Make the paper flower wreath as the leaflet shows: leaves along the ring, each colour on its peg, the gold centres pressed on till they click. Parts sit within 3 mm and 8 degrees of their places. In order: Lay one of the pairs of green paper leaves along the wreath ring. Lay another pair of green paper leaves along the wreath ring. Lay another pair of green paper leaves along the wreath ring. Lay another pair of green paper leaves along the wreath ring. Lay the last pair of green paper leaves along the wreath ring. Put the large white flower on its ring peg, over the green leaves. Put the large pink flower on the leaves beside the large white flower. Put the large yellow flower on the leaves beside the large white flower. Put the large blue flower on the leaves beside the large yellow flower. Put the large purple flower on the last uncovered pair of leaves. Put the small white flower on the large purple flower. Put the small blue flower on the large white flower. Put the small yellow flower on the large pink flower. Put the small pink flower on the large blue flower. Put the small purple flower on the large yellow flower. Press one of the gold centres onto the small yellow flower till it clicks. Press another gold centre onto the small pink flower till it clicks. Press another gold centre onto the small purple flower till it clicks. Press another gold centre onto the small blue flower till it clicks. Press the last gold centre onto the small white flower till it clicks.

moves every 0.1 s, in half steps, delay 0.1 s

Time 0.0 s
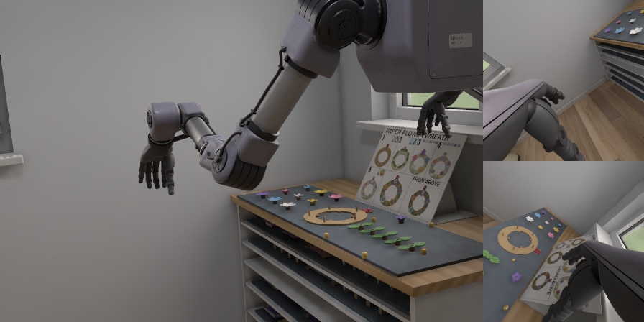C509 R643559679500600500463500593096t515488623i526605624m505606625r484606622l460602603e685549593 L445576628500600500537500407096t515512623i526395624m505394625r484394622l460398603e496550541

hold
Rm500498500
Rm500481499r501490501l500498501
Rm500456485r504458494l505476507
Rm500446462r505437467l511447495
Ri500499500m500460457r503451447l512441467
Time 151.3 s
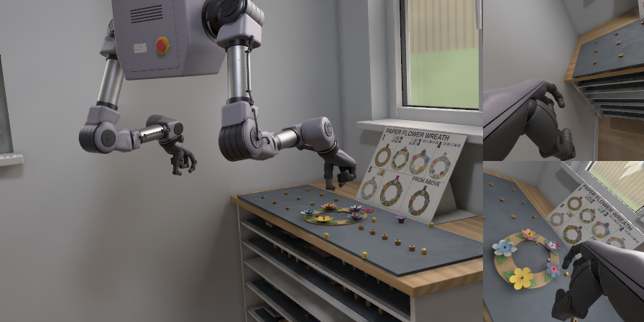C509 R574600682500600500571501570023t515521609i523573610m505543574r489540566l473537559e503545605 L442594771500600500451500413023t515480608i523427609m505457574r489460566l473463559e390544680

R591532498
R591532498502498499500
R591532498
R591532498499496498500
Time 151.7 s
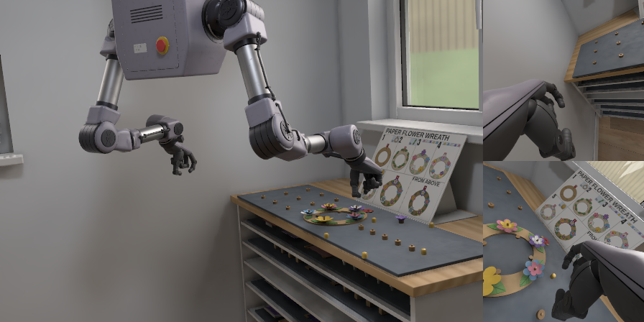C509 R593607682499600500570500572023t515521609i523573610m505543574r489540566l473537559e521544607 L442594771500600500451500413023t515480608i523427609m505457574r489460566l473463559e390544680

R590532499
R590532499
R582536499500498500500
R569536500
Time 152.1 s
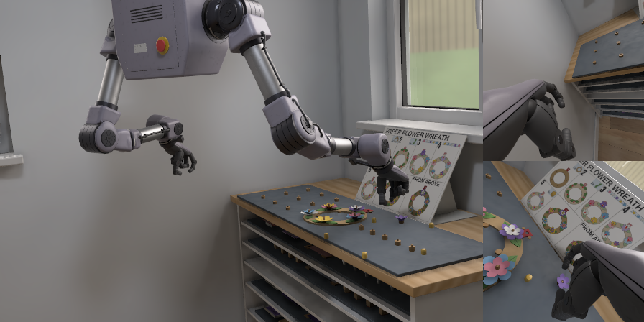C509 R612614682499600500568501573023t515521609i523573610m505543574r489540566l473537559e534543617 L442594771500600500451500413023t515480608i523427609m505457574r489460566l473463559e390544680

R548530500
R527518498
R509508499
hold
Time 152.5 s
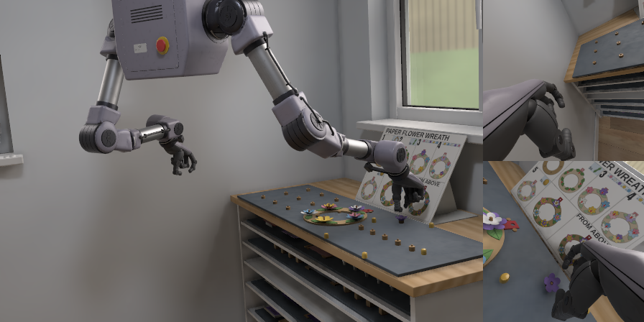C509 R620618682499600500568501573023t515521609i523573610m505543574r489540566l473537559e539543623 L442594771500600500451500413023t515480608i523427609m505457574r489460566l473463559e390544680

hold
hold
R500512500502498499500
R498524501501496497500
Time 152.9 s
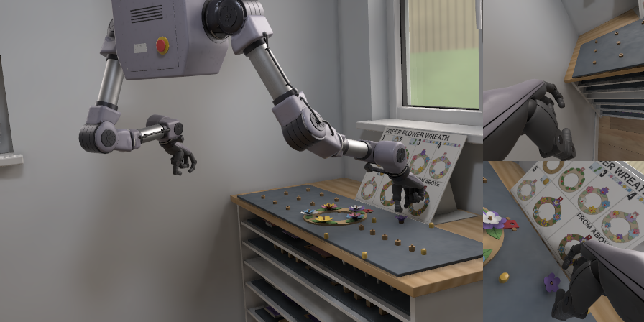C509 R620619682500600500568500574023t515521609i523573610m505543574r489540566l473537559e539543623 L442594771500600500451500413023t515480608i523427609m505457574r489460566l473463559e390544680

R499528503
R499524503
R500516500
R501510497
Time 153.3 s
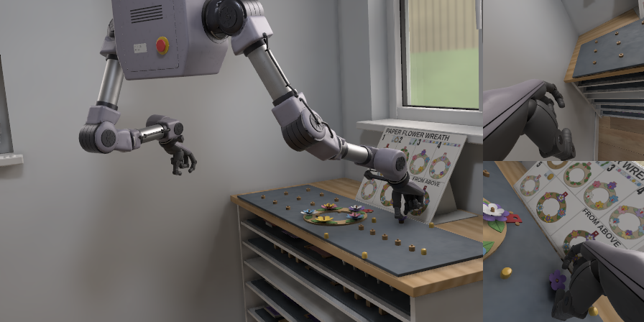C509 R619624682501600500567500574023t515521609i523573610m505543574r489540566l473537559e539544627 L442594771500600500451500413023t515480608i523427609m505457574r489460566l473463559e390544680

hold
hold
hold
Rt501504500i500496500
Rt500508500i499493500
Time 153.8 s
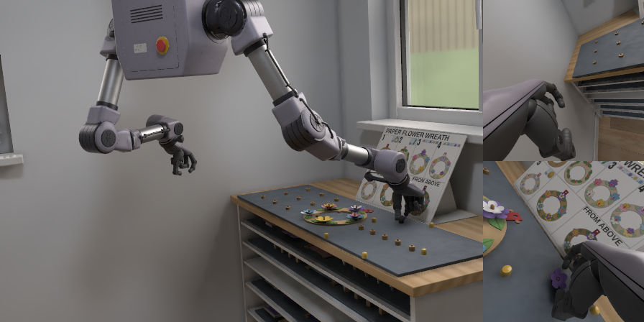C509 R620625682501600500567499574021t515521609i523572610m505543574r489540566l473537559e539544627 L442594771500600500451500413023t515480608i523427609m505457574r489460566l473463559e390544680

Rt500511500i499490500
Ri499495500
Rt501497500i500497500
Rt501496498i500498498m500500499r500500499
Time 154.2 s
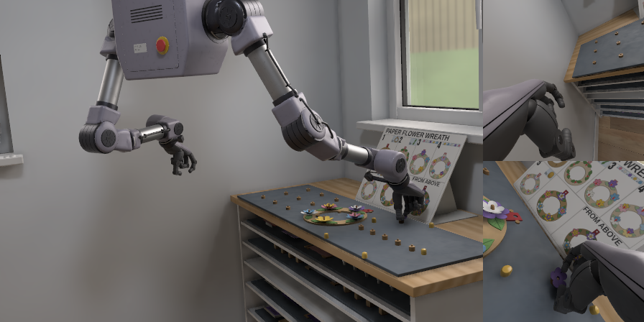C509 R620625682501600500567499574011t515528609i522565610m505543574r489540566l473537559e539544627 L442594771500600500451500413023t515480608i523427609m505457574r489460566l473463559e390544680

Rm500500497r500500497l500500498
Rt500501499i500496499
Rm500500497r500500497l500500497
Rm500500497r500501498
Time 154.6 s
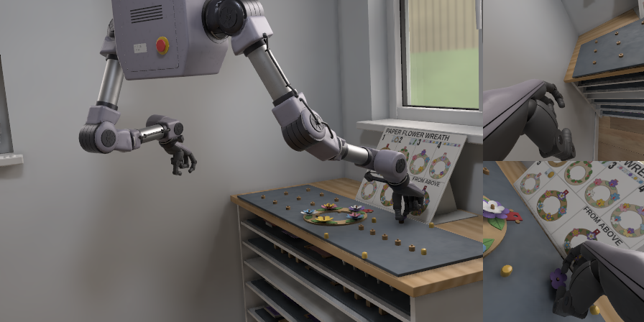C509 R620625682501600500567499574013t515525608i522562609m505544571r489540563l473538557e539544627 L442594771500600500451500413023t515480608i523427609m505457574r489460566l473463559e390544680

Rr500501498l500501498
R498498501
R498492501
R500486500
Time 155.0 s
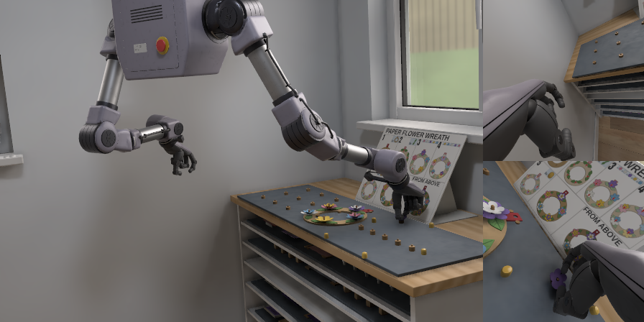C509 R619624682501600500567499574012t515526608i522563610m505544569r489541561l473538555e539544627 L442594771500600500451500413023t515480608i523427609m505457574r489460566l473463559e390544680

R500478500
R489470502501498502500
R469464506501496502500
R447468512500492500500
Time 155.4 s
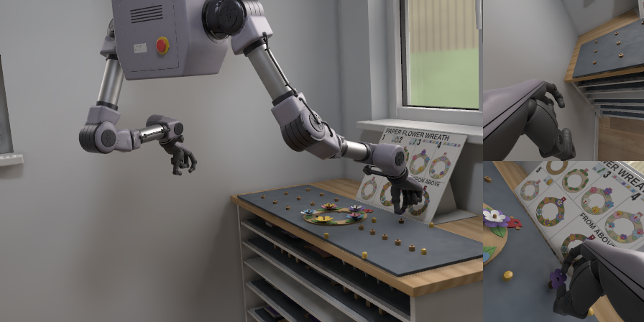C509 R617618683500600500566499575012t515526608i522563610m505544568r489541561l473538555e537543621 L442594771500600500451500413023t515480608i523427609m505457574r489460566l473463559e390544680

R425486518500488500500
R411498521500486500500
R404502521501484502500
R399502521501484502500
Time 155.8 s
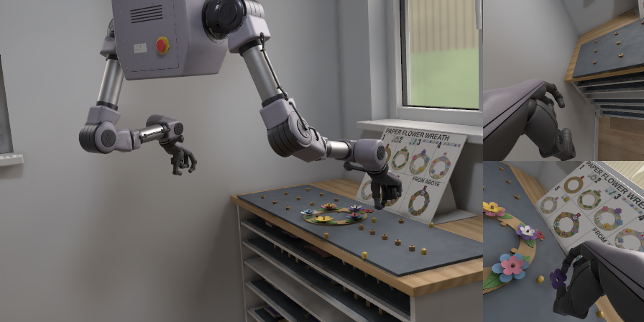C509 R599616687501600500558499581012t515526608i522563610m505544568r489541561l473538555e526546616 L442594771500600500451500413023t515480608i523427609m505457574r489460566l473463559e390544680

R397502522500484500500
R398500524500484500500
R403500524501484502500
R406502522499484503500
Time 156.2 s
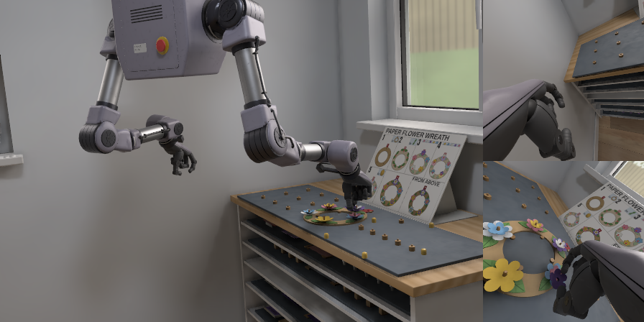C509 R577616691501600500548499588012t515526608i522563610m505544568r489541561l473538555e509549615 L442594771500600500451500413023t515480608i523427609m505457574r489460566l473463559e390544680

R416506518499486503500
R435506515501490502500
R459506510500494500500
R480508505
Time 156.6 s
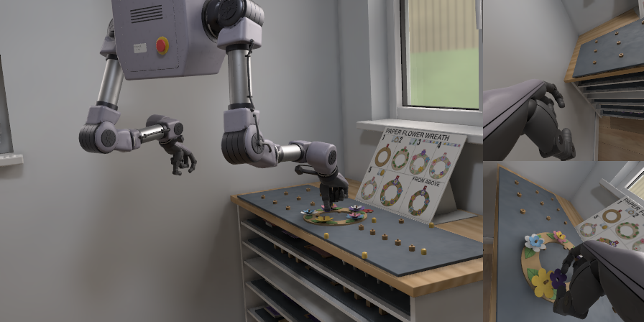C509 R562617695501600500541500591012t515526608i522563610m505544568r489541561l473538555e497550618 L442594771500600500451500413023t515480608i523427609m505457574r489460566l473463559e390544680

R494514501
R498514501501500502500
hold
hold
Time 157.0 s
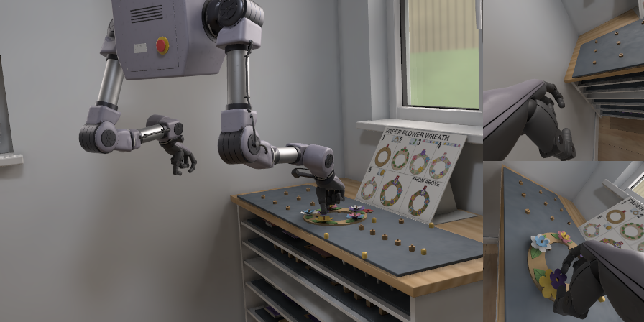C509 R561619695500600500541500591012t515526608i522563610m505544568r489541561l473538555e496550619 L442594771500600500451500413023t515480608i523427609m505457574r489460566l473463559e390544680

hold
R500504500500502500500
R500506500
R500508500500502500500
R500510500
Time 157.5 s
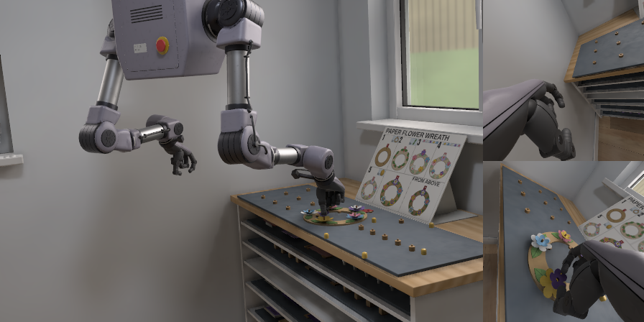C509 R561620695500600500542500591012t515526608i522563610m505544568r489541561l473538555e496550619 L442594771500600500451500413023t515480608i523427609m505457574r489460566l473463559e390544680

R500512500
R500512500
R500510500
R500510500t501500500
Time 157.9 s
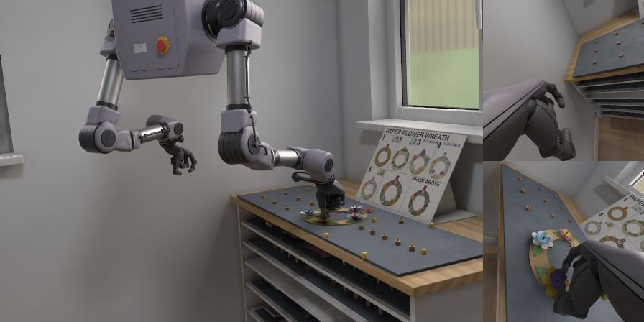C509 R561623695500600500542500591012t515526608i522563610m505544568r489541561l473538555e496550620 L442594771500600500451500413023t515480608i523427609m505457574r489460566l473463559e390544680

Rt501500500i500499500
Rt500499500i500501500
hold
Ri500502500
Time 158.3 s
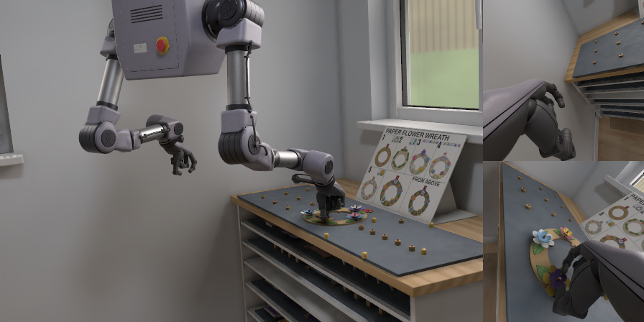C509 R561624695500600500542500591013t516525609i522563610m505544568r489541561l473538555e497550620 L442594771500600500451500413023t515480608i523427609m505457574r489460566l473463559e390544680

Rt500497500i501506500m500500502r500500502l500500502
Rt500495500i501508500m500500504r500499503l500499503
Rt500497500m500500504r500499504l500499503
Rm500500503l500500502
